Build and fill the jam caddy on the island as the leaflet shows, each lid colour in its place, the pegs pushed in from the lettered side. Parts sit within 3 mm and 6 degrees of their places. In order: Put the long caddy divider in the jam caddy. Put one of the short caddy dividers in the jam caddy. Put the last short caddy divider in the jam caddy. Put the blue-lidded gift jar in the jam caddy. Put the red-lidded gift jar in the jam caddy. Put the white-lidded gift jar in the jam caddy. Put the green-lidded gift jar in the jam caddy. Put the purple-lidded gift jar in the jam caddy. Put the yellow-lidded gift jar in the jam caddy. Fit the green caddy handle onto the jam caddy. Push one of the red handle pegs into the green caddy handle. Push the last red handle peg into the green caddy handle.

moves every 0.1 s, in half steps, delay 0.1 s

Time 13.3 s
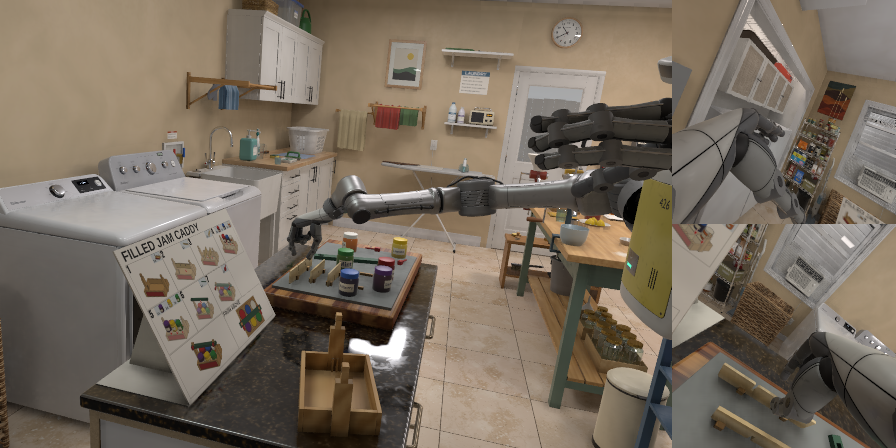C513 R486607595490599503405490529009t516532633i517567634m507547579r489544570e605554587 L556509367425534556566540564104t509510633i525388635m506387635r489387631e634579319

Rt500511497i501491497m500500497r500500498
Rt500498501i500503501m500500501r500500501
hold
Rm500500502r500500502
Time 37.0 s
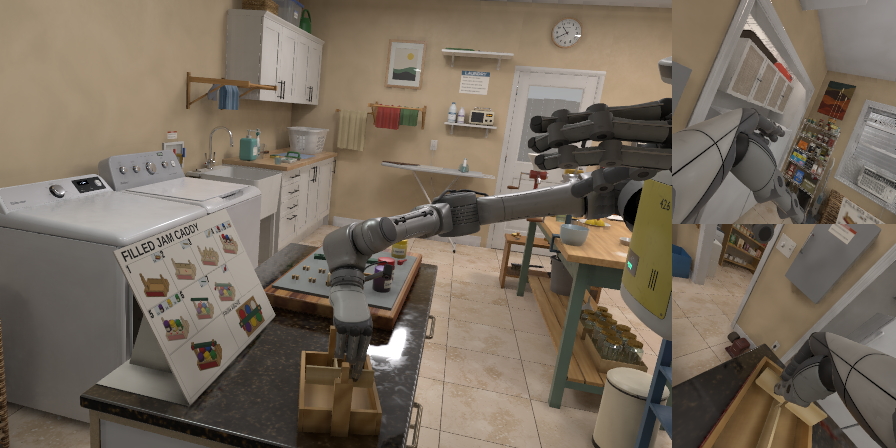C513 R520616452501599488510488401000t518548633i518561636m507549568r489547560e580558539 L556509367425534556566540564104t509510633i525388635m506387635r489387631e633578319

R502500504498494502500t501537478
R504502504t501537478
R504504502498496500500t501537478
R504508502t501537478
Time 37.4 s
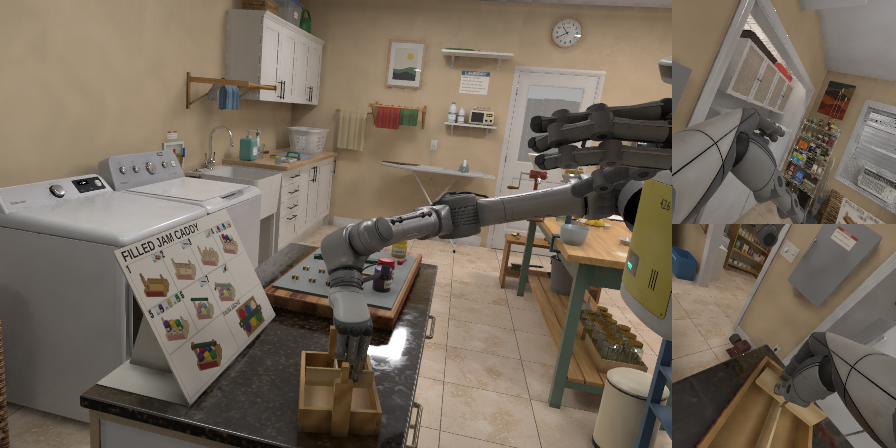C513 R520617453501599487514487402000t518548633i518561636m507549568r489547560e580559539 L556509367425534556566540564104t509510633i525388635m506387635r489387631e633578319

R504512502t501537478
R504520502t501537478
R502526502t501537478
R502526502t501536479
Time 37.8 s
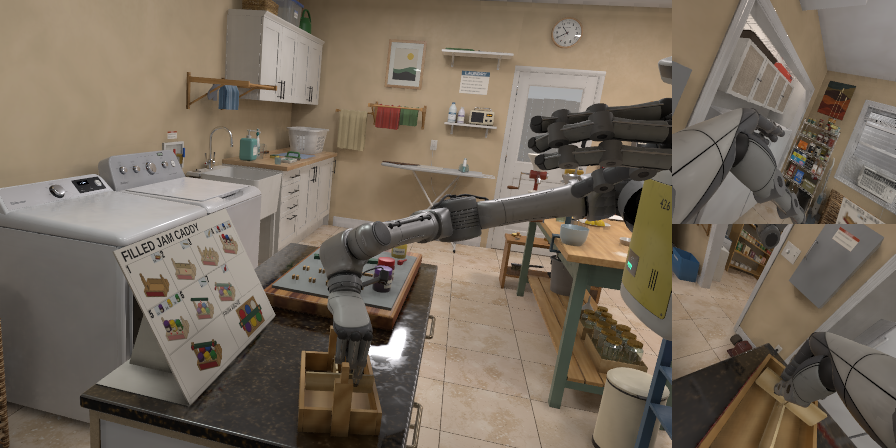C513 R520620453501599486514486402000t518548633i518561636m507549568r489547560e580562537 L556509367425534556566540564104t509510633i525388635m506387635r489387631e633578319

R502520502t501536479
Rt501536479
Rt500536479
R500510502t500536479i511448464
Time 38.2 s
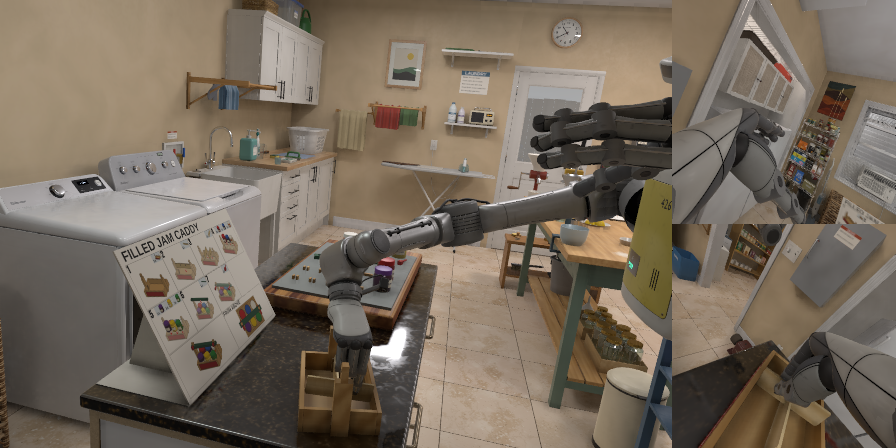C513 R520622453501599486514486402000t518548633i518561636m507549568r489547560e581563536 L557509367425534556566540564104t509510633i525388635m506387635r489387631e633578319

Rt500536479
Rt500536479
Rt500535479i511448463
R500506502t500535479
R500496502502500496500t500535479
R500484502502500494500t500535480
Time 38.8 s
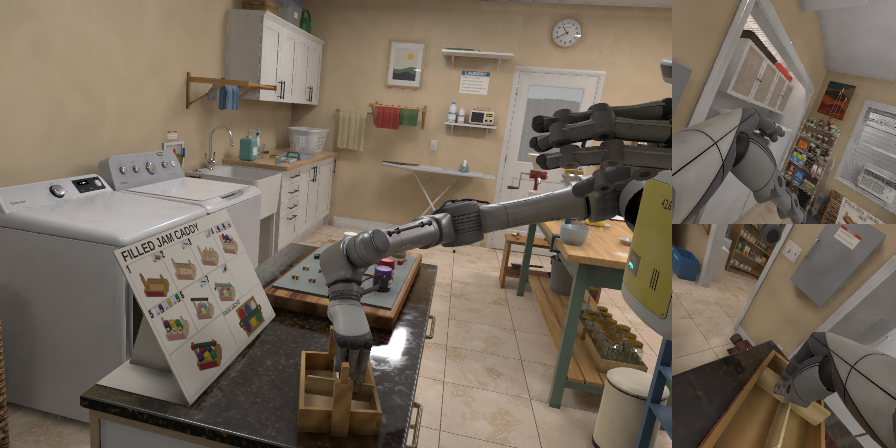C513 R520622453501599486514486402000t518549633i518561636m507549568r489547560e580563536 L556509367425534556566540564104t509510633i525388635m506387635r489387631e633578319

R500472500501500492500t500535480
R502464502501498490500t500535480
R502466502501498492500t500535480
R502474502502500494500t500535480
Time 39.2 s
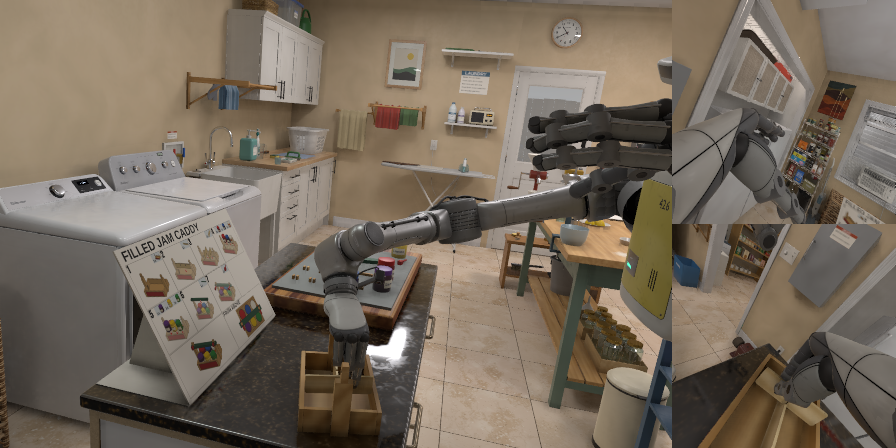C513 R519617453508599487514486402000t518548633i518561636m507549568r489547560e579559534 L556509367425534556566540564104t509510633i525388635m506387635r489387631e633578319

R502484500t499535480
R502492502500500498500t499535480
Rt499535480
Rt499535480
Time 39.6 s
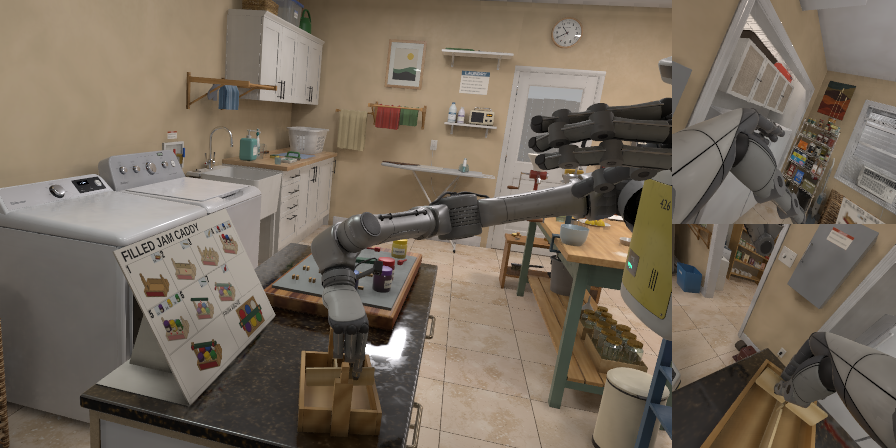C513 R519615453510599487514486402000t518548633i518561636m507549568r489547560e579558533 L556509367425534556566540564104t509510633i525388635m506387635r489387631e633578319

R504498502t499535480
Rt499535480
Rt499535480
R504500502500500502500t499535480e500494498
R504502502498500504500t499535480
R504502504498500506500t499535480
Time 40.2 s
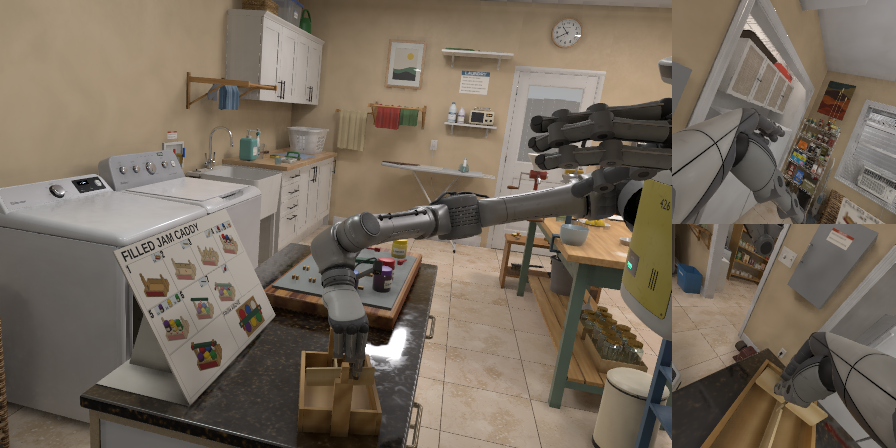C513 R519615453509599488514486402000t518548633i518561636m507549568r489547560e579557534 L556509367425534556566540564104t509510633i525388635m506387635r489387631e633578319

R504502504498500506500t499535480
R504500502498500506500t499535480
R504500502498500506500t499535480i511447462
R504504502t499535480
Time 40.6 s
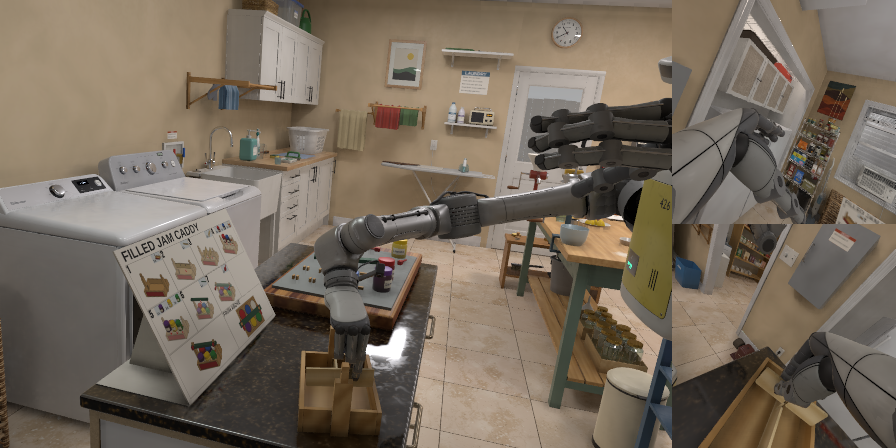C513 R519616453505599486514486402000t518548633i518561636m507549568r489547560e579558536 L556509367425534556566540564104t509510633i525388635m506387635r489387631e633578319

R504506502500502504500t498535480
R504508502t498534480
R502512502t498534481
R502520502t498534481
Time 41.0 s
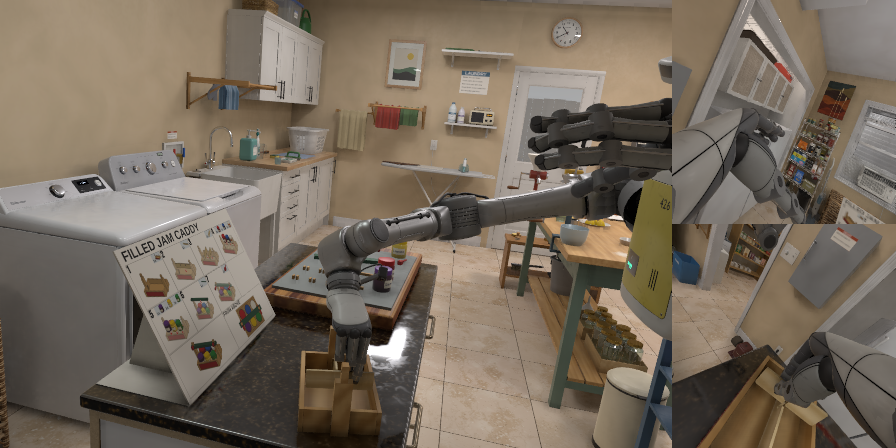C513 R520618453503599487514486402000t518548633i518561636m507549568r489547560e580560537 L556509367425534556566540564104t509510633i525388635m506387635r489387631e633578319

R504526502t498535481
R504524502t498535481
R504518502t498535481
R502510502t498535481
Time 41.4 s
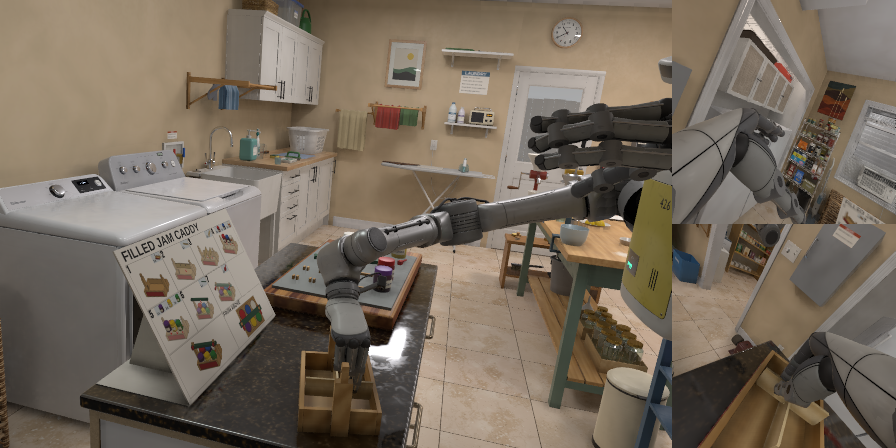C513 R520622453503599486514486402000t518548633i518561636m507549568r489547560e580562536 L556509367425534556566540564104t509510633i525388635m506387635r489387631e633578319

Rt498534481
Rt498534481
Rt498534481
Rt498534481
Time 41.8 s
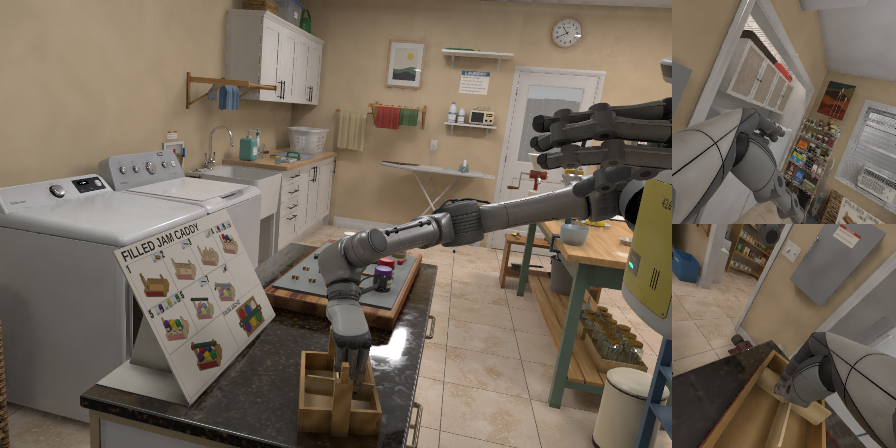C513 R520622453503599486514486402000t518548633i518561636m507549568r489547560e580562536 L556509367425534556566540564104t509510633i525388635m506387635r489387631e633578319

Rt498534481
Rt498534481
R500496502502500496500t498534481
R500484500502500494500t498534481
R500472500501500492500t498534480i511447461
R500464500501500490500t498534480
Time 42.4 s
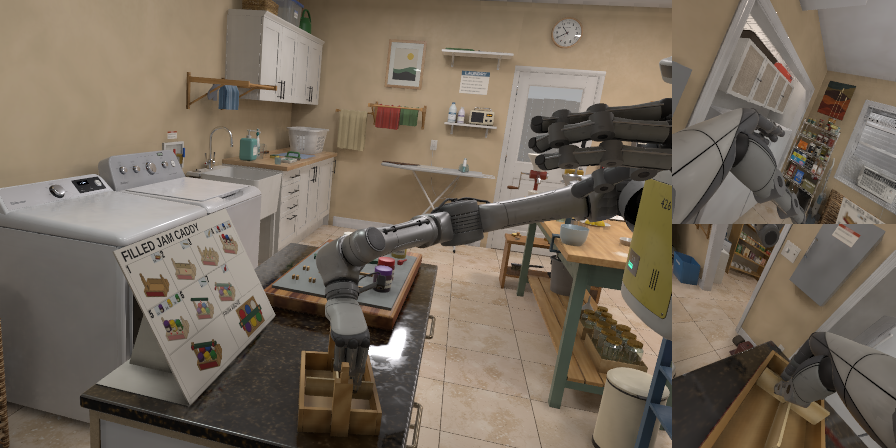C513 R519620453506599487513486402000t518548633i518561636m507549568r489547560e580561534 L556509366425534556566539564104t509510633i525388635m506387635r489387631e633578319

R504466502501498492500t498534480
R504474502502498494500t498535481
R502484502500500496500t498535481i511448462
R502494502t498535480
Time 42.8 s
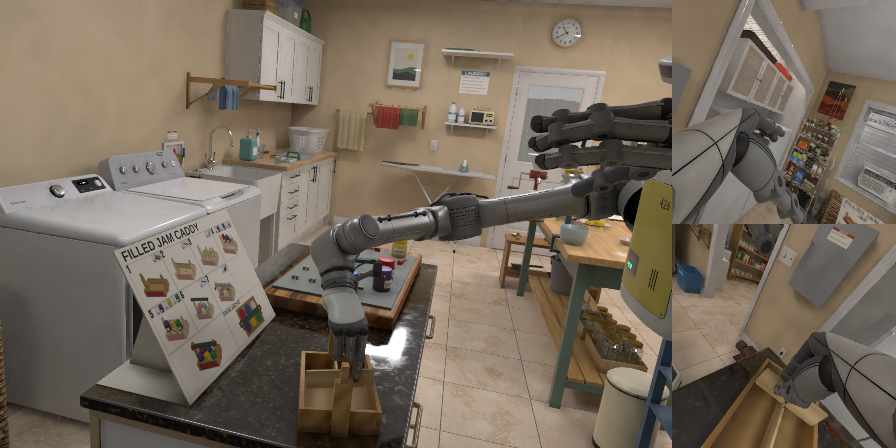C513 R519615453511599488513487402000t518547633i518560636m507549568r489547560e578558532 L556509367425534556566540564104t509510633i525388635m506387635r489387631e633578319

Rt498535480
Rt498535480
Rt498535480
Rt498535480
Rt498535480
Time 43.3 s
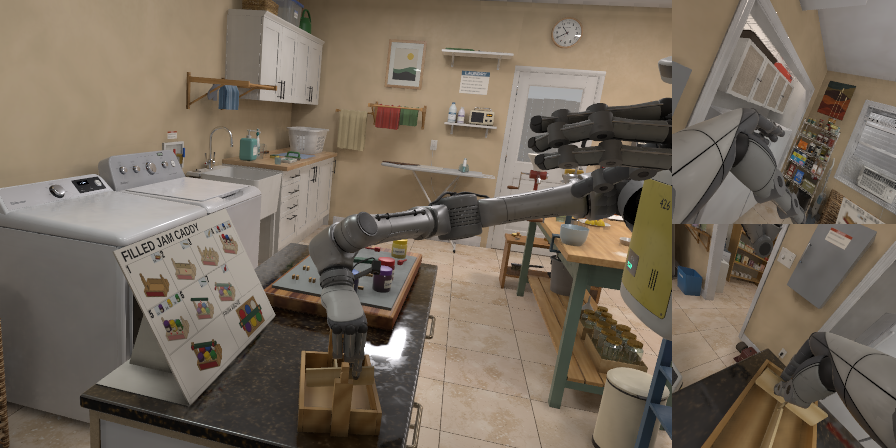C513 R519615453512599487513486402000t518547633i518560636m507549568r489547560e578558532 L556509367425534556566540564104t509510633i525388635m506387635r489387631e633578319

R504498502500500502500t498535480
R504500502500500504500t498535480e500494502
R504500502498500506500t498535480
R504500502498500506500t498535480
R504500502498502506500t498535480
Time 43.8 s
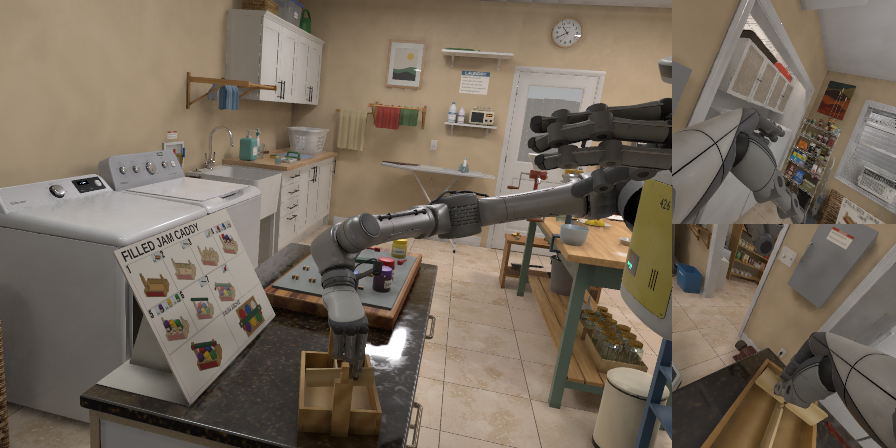C513 R519615453509599487513486402000t518547633i518560636m507549568r489547560e579557534 L556509367425534556566540564104t509510633i525388635m506387635r489387631e633578319

R504500502498502506500t498535480
R502500502498500506500t498535480
R504500504500500506500t498535480
R504502502500500504500t498535480
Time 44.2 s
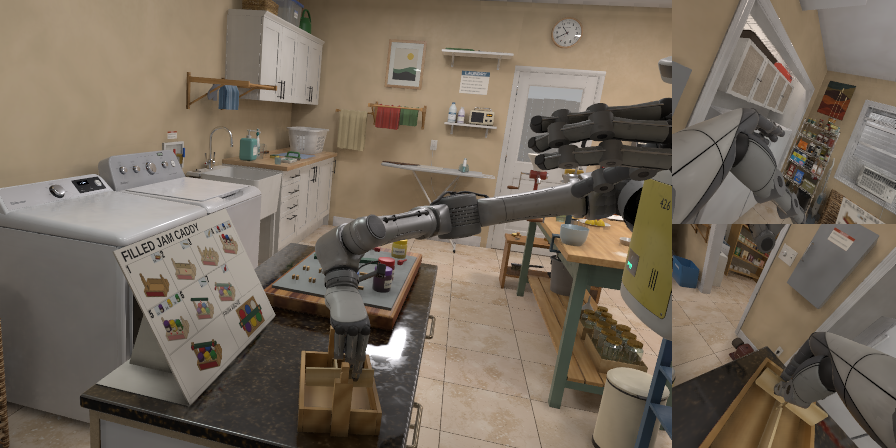C513 R519616453504599487513486402000t518547633i518560636m507549568r489547560e579558537 L556509367425534556566540564104t509510633i525388635m506387635r489387631e633578319

R504506502t498535480
R502510502t498535480
R502512502t498535480
R502518502t498535480
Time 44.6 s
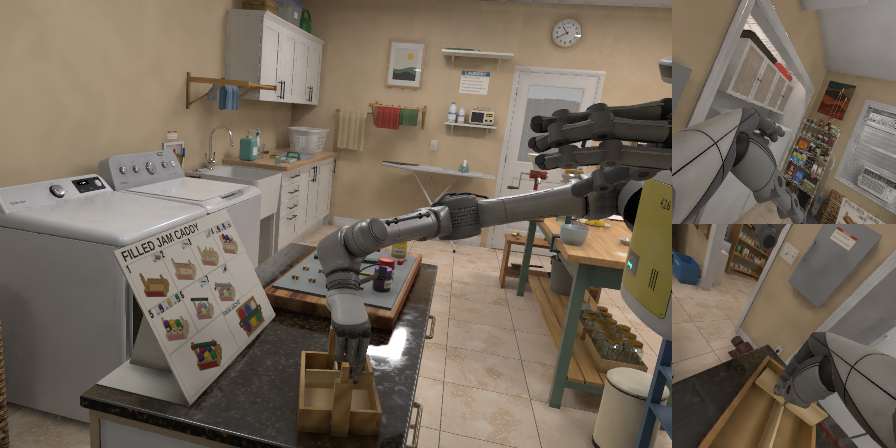C513 R519618453504599487514486402000t518547633i518560636m507549568r489547560e580560536 L556509367425534556566540564104t509510633i525388635m506387635r489387631e633578319

R504524502t498535480
R504524502500500502500t498535480
R504520502t498535480
Rt498535481
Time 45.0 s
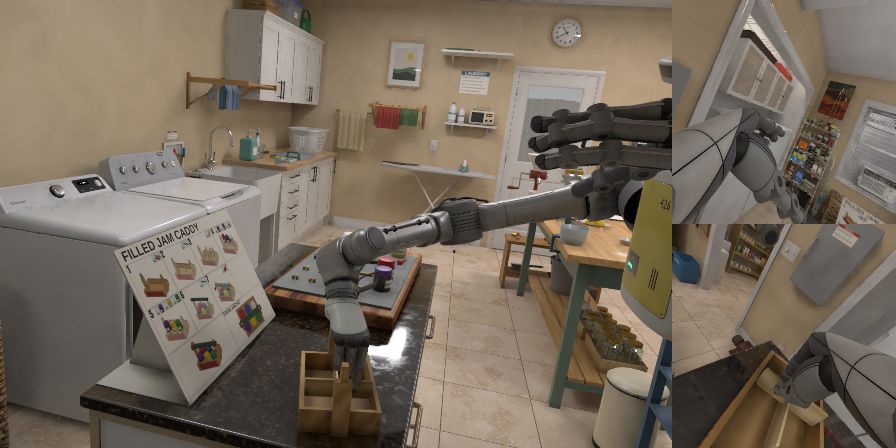C513 R519623453503599487514486402000t518548633i518560636m507549568r489547560e580562535 L556509367425534556566540564104t509510633i525388635m506387635r489387631e633578319

Rt498535481
Rt498535480
Rt498535480
Rt498535480
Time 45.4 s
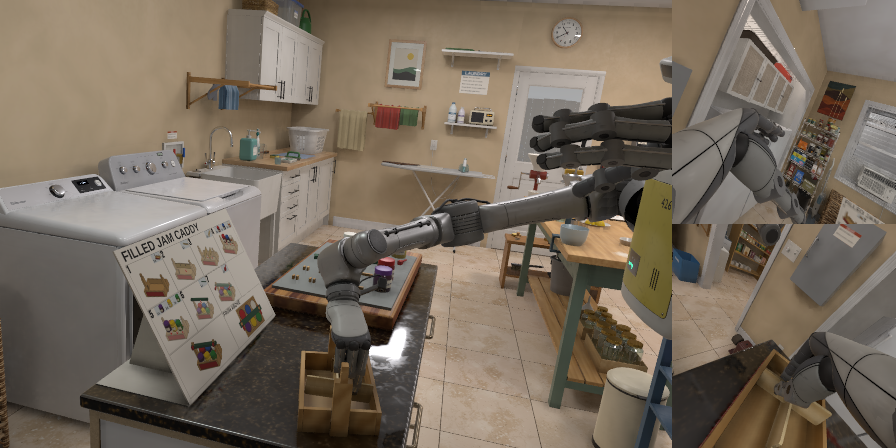C513 R520623453503599487514486402000t518548633i518560636m507549568r489547560e580562535 L556509367425534556566540564104t509510633i525388635m506387635r489387631e633578319

Rt498535481
Rt498535481
Rt498535481
R500494502500500496500t498535480
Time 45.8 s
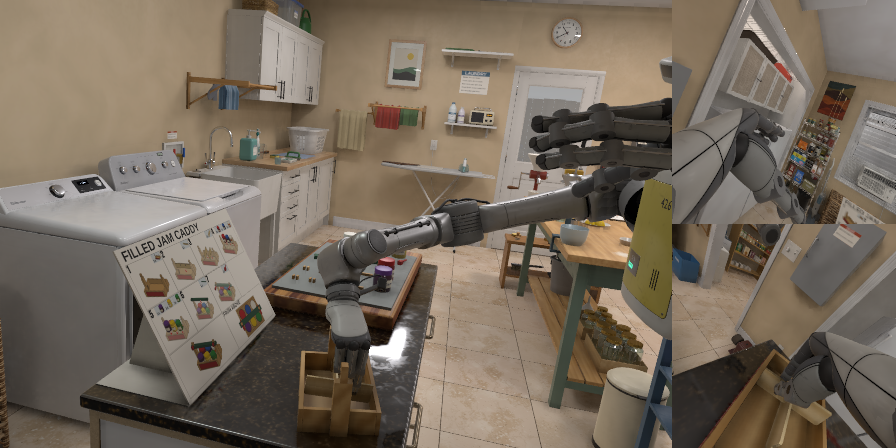C513 R520623453503599487514486402000t518548633i518560636m507549568r489547560e580562535 L556509367425534556566540564104t509510633i525388635m506387635r489387631e633578319

R500482502502500494500t498535480
R500470500501498490500t498535480
R502462502501498490500t498536480
R504466502501498492500t498536480
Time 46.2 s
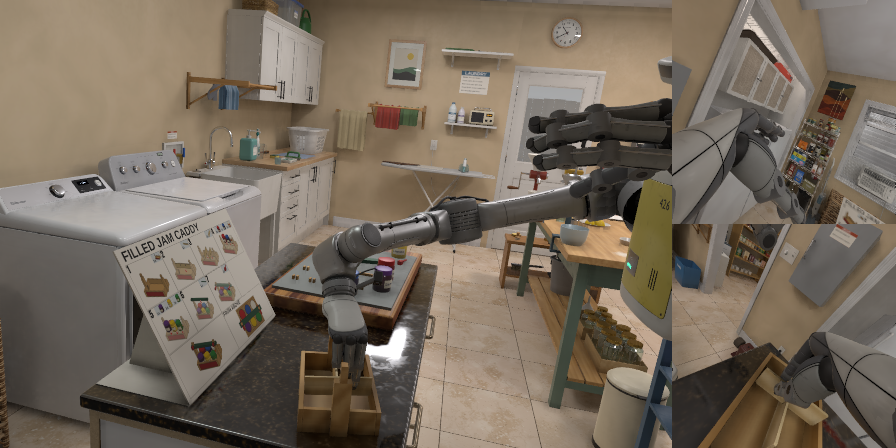C513 R519618453509599487514486402000t518547633i518560636m507549568r489547560e579560533 L556509367425534556566539564104t509510633i525388635m506387635r489387631e633578319

R504472502502498494500t498536480
R504484502t498536480
R502492502t498536480
R502498502500500498500t498536480
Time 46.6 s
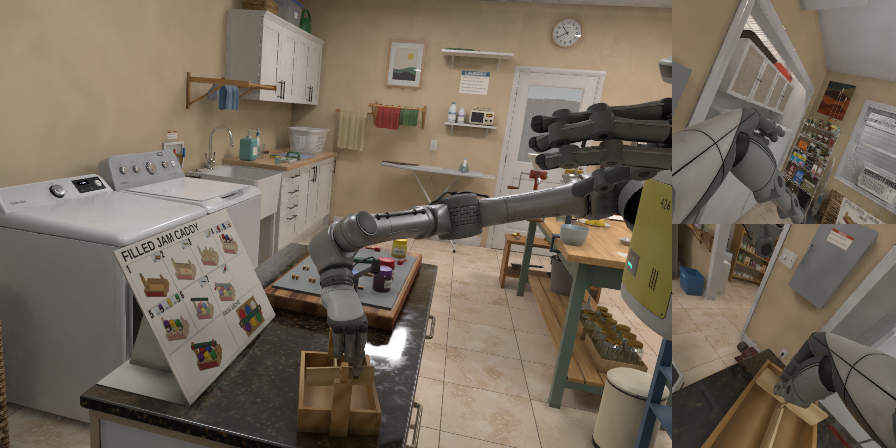C513 R519615453512599488514486402000t518547633i518560636m507549568r489547560e578557532 L556509367425534556566540564104t509510633i525388635m506387635r489387631e633578319

Rt498536480
Rt498536480
Rt498536480
Rt498536480
R504498502500500502500t498536480
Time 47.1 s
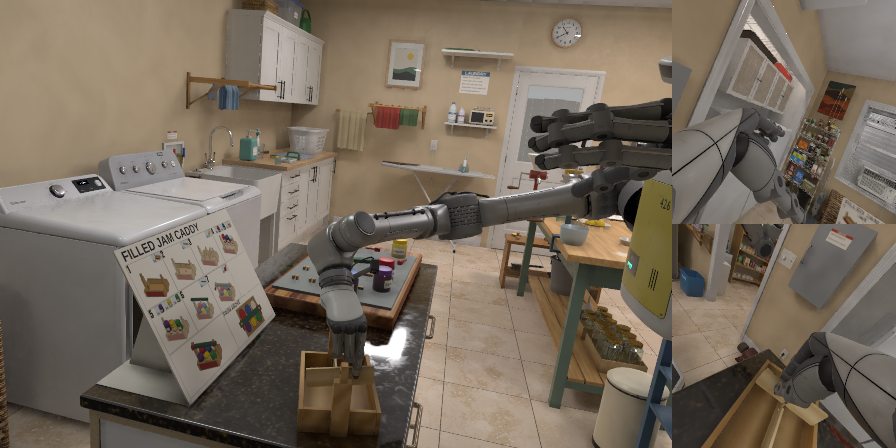C513 R519615453513598488514486402000t518547633i518560636m507549568r489547560e578557531 L556509367425534556566540564104t509510633i525388635m506387635r489387631e633578319

R504500502500500504500t498536480
R506500502498502506500t498536480
R506500502498502506500t498536480e501498510
R504500504498502506500t498536480
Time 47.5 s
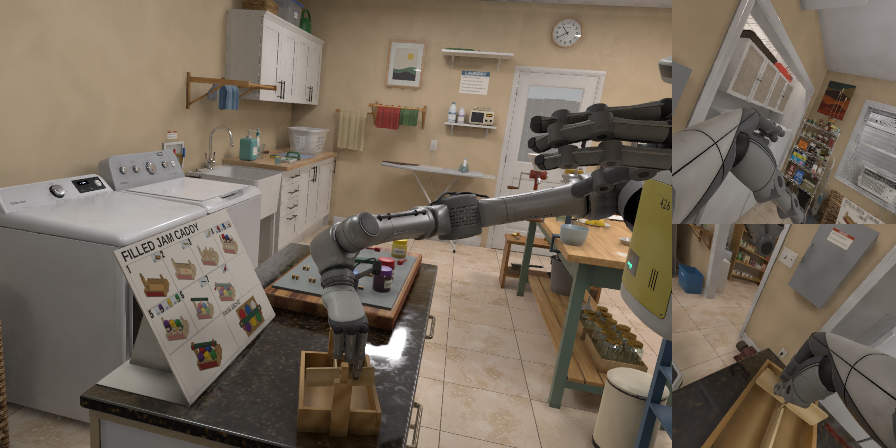C513 R520615453509599487514486402000t518547633i518560636m507549568r489547560e579558534 L556509367425534556566539564104t509510633i525388635m506387635r489387631e633578319

R504500504498500506500t498536480
R506502502498500506500t498536480
Rt498536480
R504502502500502504500t498536480
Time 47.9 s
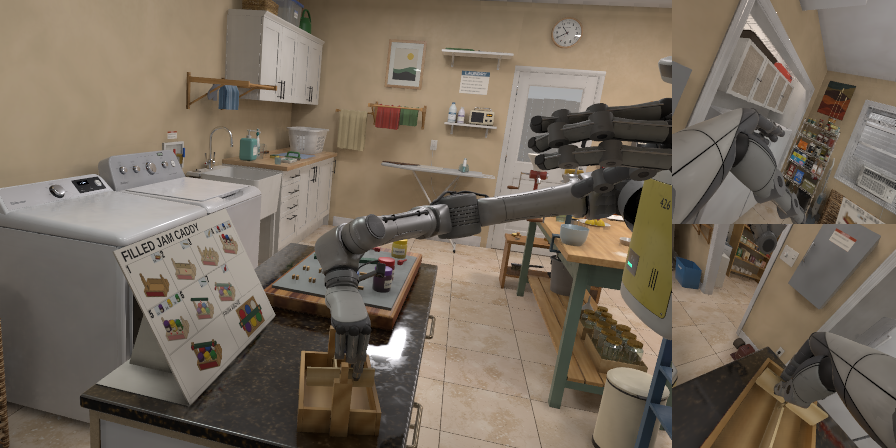C513 R520616453505599487514486402000t518547633i518560636m507549568r489547560e579558536 L556509367425534556566540564104t509510633i525388635m506387635r489387631e633578319

R504504502500502504500t498536480
R504508502t498536480
R502512502t498536480
R502518502t498536480
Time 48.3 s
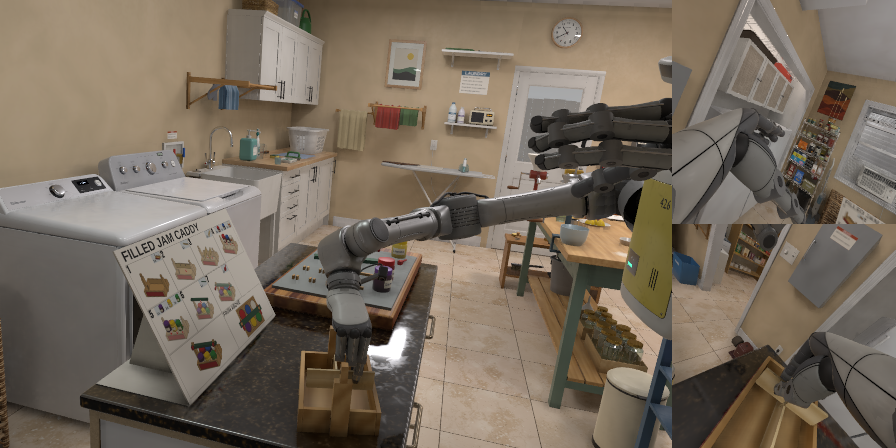C513 R520618453504599487513487402000t518547633i518560636m507549568r489547560e580559537 L556509367425534556566540564104t509510633i525388635m506387635r489387631e633578319

R504526502t498535480
R506530502t498535480
R506524502t498536480
R504510502t498536480
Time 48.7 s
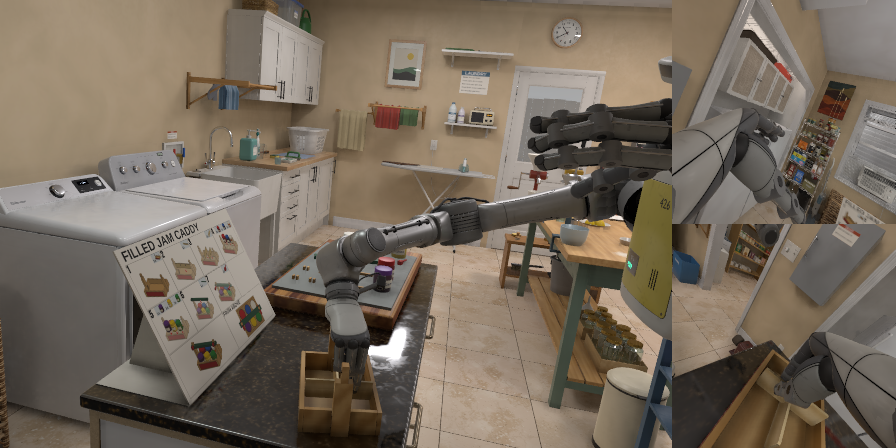C513 R520623453504599487513487402000t518547633i518560636m507549568r489547560e580562535 L556509367425534556566540564104t509510633i525388635m506387635r489387631e633578319

Rt498536480
Rt498536480
Rt498536480
Rt498536480
Rt498536480
R504498502t498536480
R504504502498500502500t498536480
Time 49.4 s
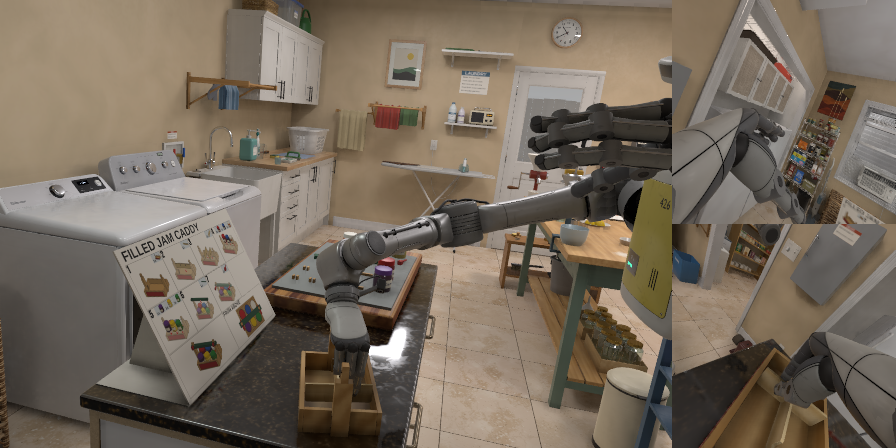C513 R520624453504599487513487402000t518547633i518560636m507549568r489547560e580562535 L556509367425534556566540564104t509510633i525388635m506387635r489387631e633578319

R506510502498502504500t498536480
R506512502498502506500t498536480
R504510500t498536480
R504506500500502502500t498536480
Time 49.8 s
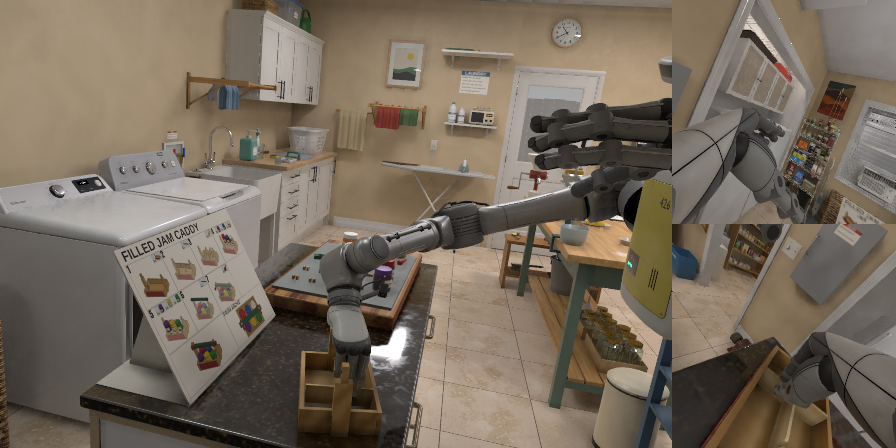C513 R520626453501599486513486402000t518547633i518560636m507549568r489547560e581564537 L556509367425534556566540564104t509510633i525388635m506387635r489387631e633578319

Rt498536480
Rt498536480
Rt498536480
Rt499531484i509456472
Rt499514494i504478491
Rt500499500i500501500
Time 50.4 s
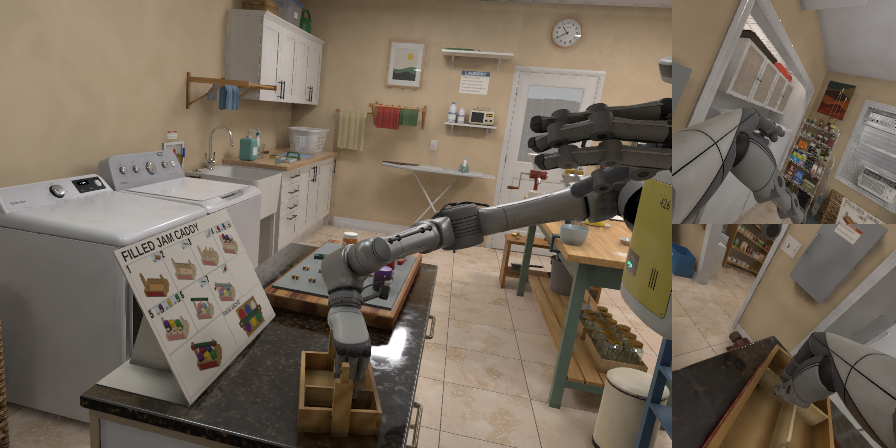C513 R520626453500599486512486402000t518547634i518560636m507549568r489547560e581565537 L556509367425534556566540564104t509510633i525388635m506387635r489387631e633578319

R502502502
Ri500502500
Rt500501500i500501500
Rt500499500i500502500
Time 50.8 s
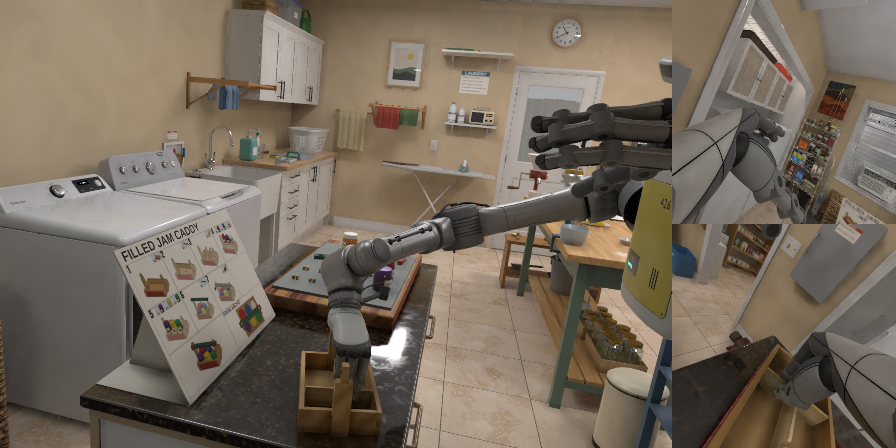C513 R520627453500599486512486402000t518544634i517562636m507549568r489547560e582565537 L556509367425534556566540564104t509510633i525388635m506387635r489387631e633578319

Rt499493499i499505499m500500502r500499502
Rt498488499i499509499m500498504r500498505
Rt498488500i499507499m500499508r500499506
Rt499493501i500503500m500499504r500499506
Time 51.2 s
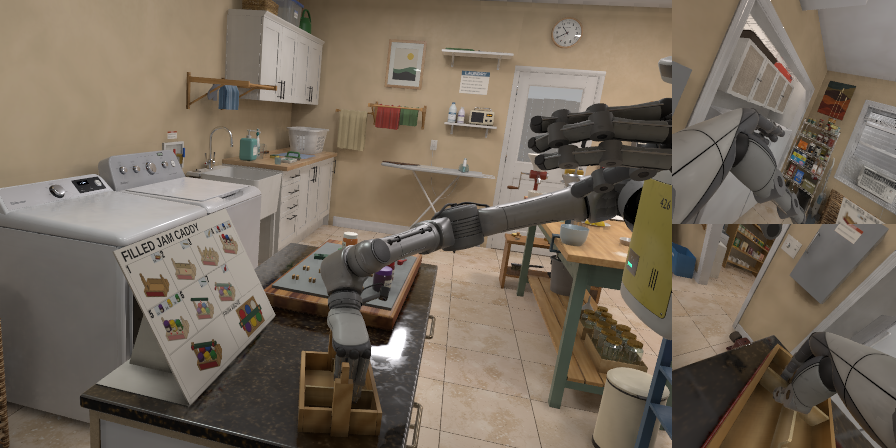C513 R520627453500599486512486402005t516536633i517568635m507547571r489545564e582565537 L556509367425534556566540564104t509510633i525388635m506387635r489387631e633578319

Rm500500503r500499505
Ri500499500m500500502r500498504
Rr500499503
R504490502t499497500i499502500m500500502
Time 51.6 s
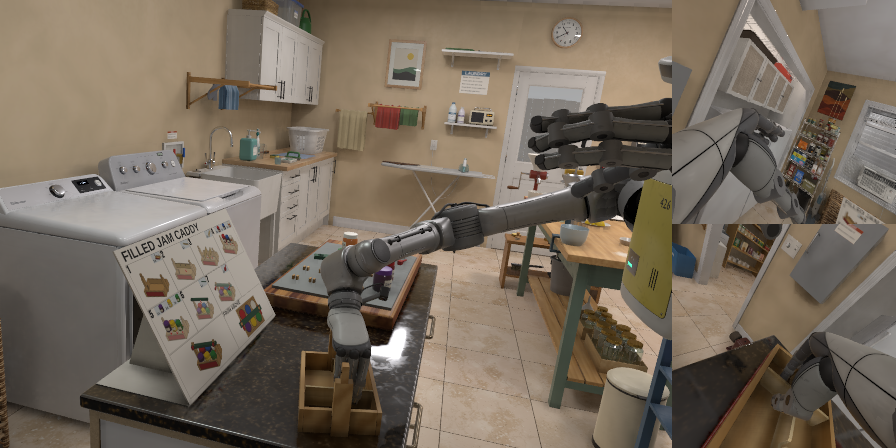C513 R520627453500599486512486402011t515532634i517570635m507547575r489543570e582565537 L556509367425534556566540564104t509510633i525388635m506387635r489387631e633578319

R504474502m500500502
R502454502m500500502e491472507
R502432502m499500502e491462513
R504412502m499500502e491454517
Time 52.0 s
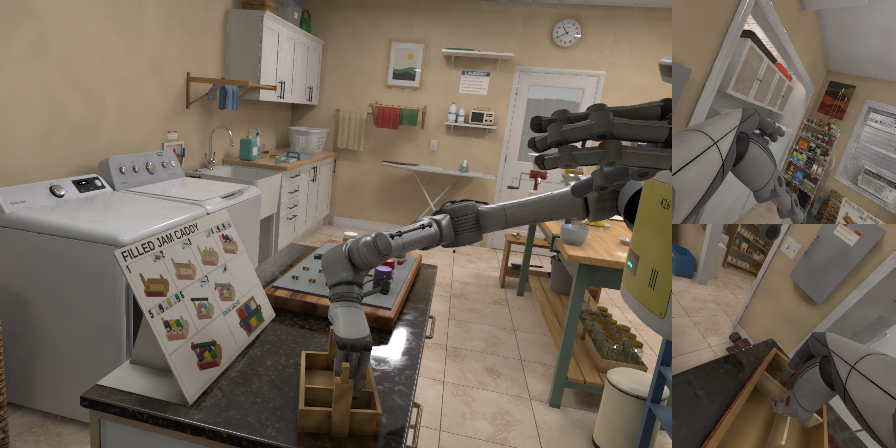C513 R520621453500599486512487402014t515529634i516572635m507547578r489544571e580560540 L556509367425534556566540564104t509510633i525388635m506387635r489387631e633578319

R502396506500502502500m500500502e490446521
R503394516498506504500e495444535
R503400534499514510500
R502420552499522516500
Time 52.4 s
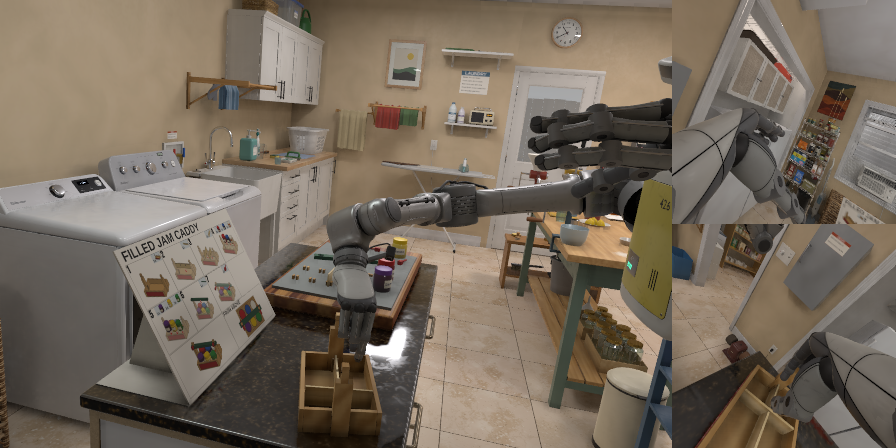C513 R520598456496599486508487401015t515529634i516572635m507547580r489544571e580549549 L556509366425534556566539564104t509510633i525388635m506387635r489387631e633578319

R501450566500528520500
R502478570498530522500
R502492570498532522500
R501496568498532522500
